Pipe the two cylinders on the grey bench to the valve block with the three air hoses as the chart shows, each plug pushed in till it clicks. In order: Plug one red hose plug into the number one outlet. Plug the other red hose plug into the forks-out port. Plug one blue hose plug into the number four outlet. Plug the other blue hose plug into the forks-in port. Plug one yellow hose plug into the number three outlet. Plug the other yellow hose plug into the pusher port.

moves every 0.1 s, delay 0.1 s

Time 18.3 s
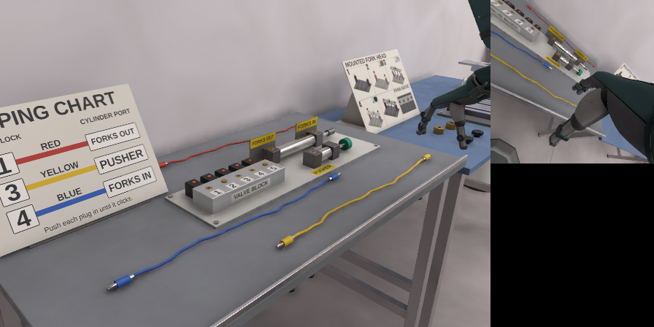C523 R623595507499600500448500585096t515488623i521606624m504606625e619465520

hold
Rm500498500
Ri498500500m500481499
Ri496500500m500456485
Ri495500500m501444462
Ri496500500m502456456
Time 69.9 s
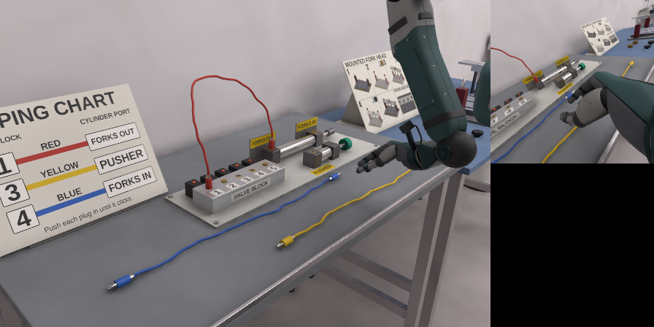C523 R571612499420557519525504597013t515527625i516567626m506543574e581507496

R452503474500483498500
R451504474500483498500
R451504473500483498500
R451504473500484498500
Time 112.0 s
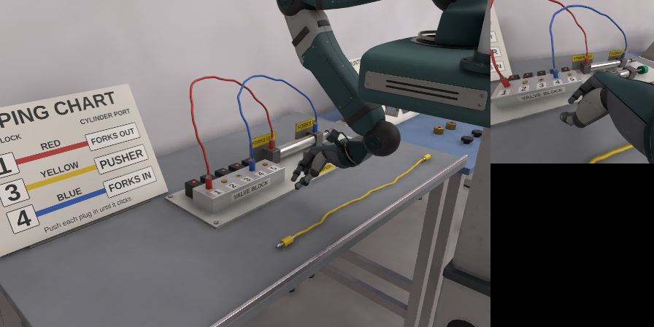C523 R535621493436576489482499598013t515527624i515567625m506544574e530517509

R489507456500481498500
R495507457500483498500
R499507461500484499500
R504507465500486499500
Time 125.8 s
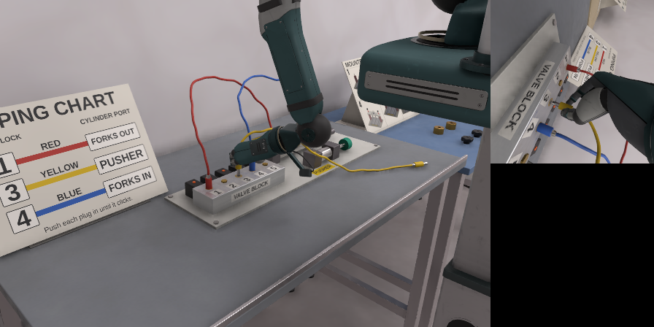C523 R501615513471554579406499466003t517534624i517559627m506545562e520498495

R500504500
hold
hold
hold
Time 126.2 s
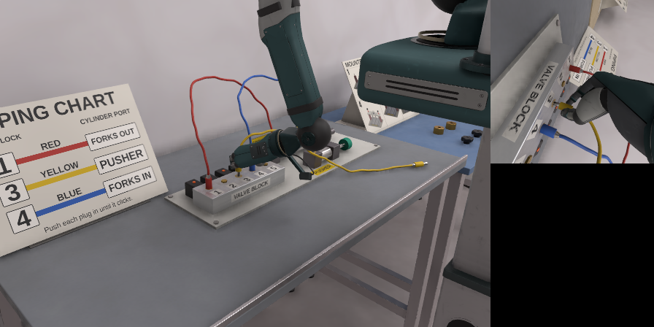C523 R501616513471554579406499466003t517534624i517559627m506545562e520499495

hold
hold
hold
hold
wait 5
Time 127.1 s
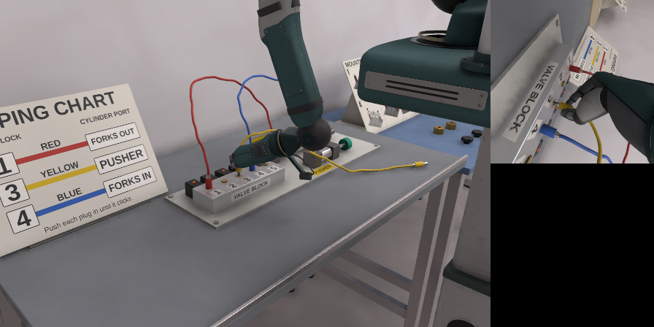C523 R501616513471554579406499466003t517534624i517559627m506545562e520499495

hold
hold
hold
hold
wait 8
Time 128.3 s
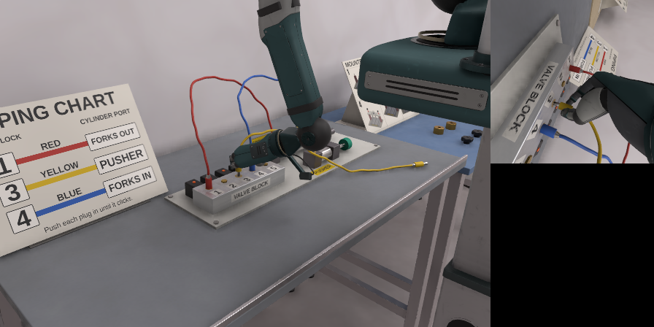C523 R501616513471554579406499466003t517534624i517559627m506545562e520499495

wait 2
R500501500t502517494i502481492
R501503500t502519494i502479492
R501504500
R500504500t502520493
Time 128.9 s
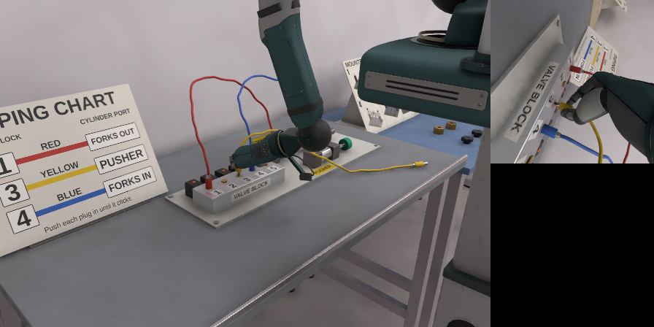C523 R501617513471554579406499466003t517534624i516558626m506545562e520500495

R500505500t503524491i505476490
R500505500t503527488i505472487
R501506501t504531486i506469484
R501506501t504534484i507466482
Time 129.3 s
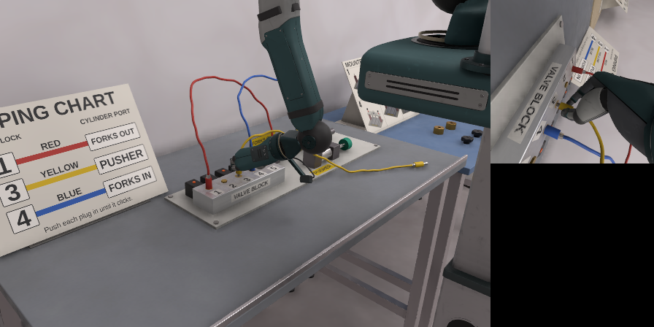C523 R501618513471554579406499466002t516535624i516559626m506545562e520502495

R502505501t505536481i508462478
R502506500t505538480i508461477
R502508501t506537480
R503509501
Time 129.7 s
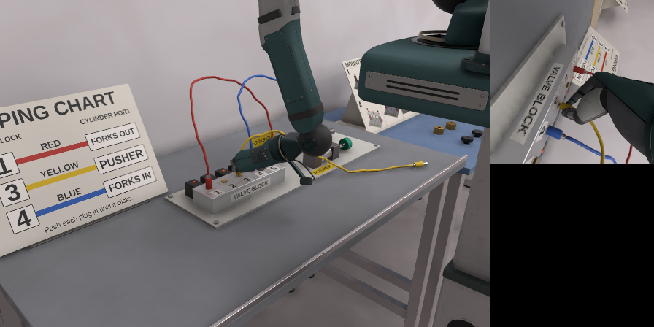C523 R501619513470554579406499466001t515536624i516559626m506545562e520503495

R503509501499501499500
R503509501t505535481i509459476
R503509502
hold
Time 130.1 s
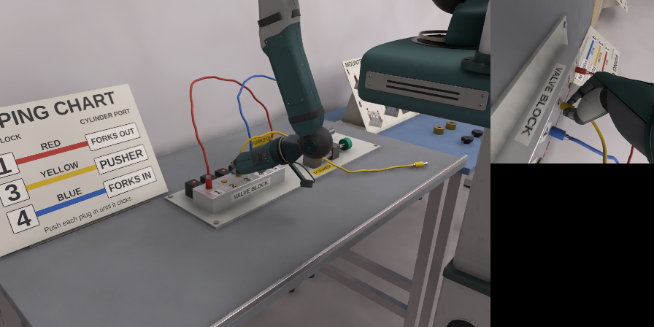C523 R501621513471554579406498466000t514537623i515560627m506545562e520505496

hold
hold
hold
R502503501
R501502501
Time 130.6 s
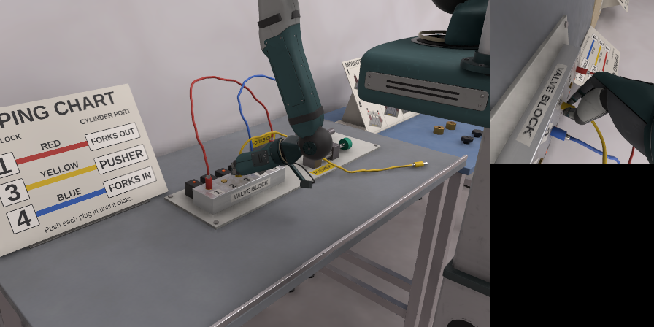C523 R501621513471554579406498466000t514538623i515560627m506545562e520505496

R500501501500500499500
R500500500
R499499500
R499498501500500499500
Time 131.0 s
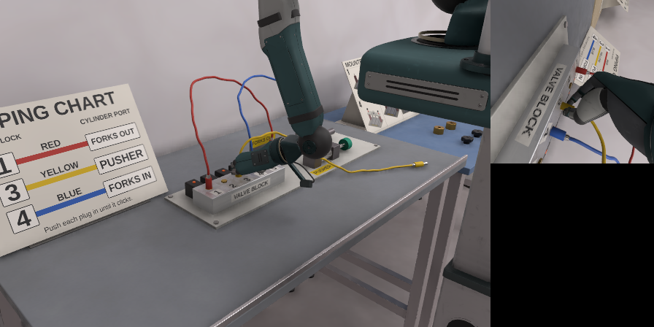C523 R501620513471554579406499466001t514537623i515560627m506545562e520504495

R499498501t505533483i508461478
Rt503527488i506467484
Rt503531485i507464481
Rt504534482i508461477
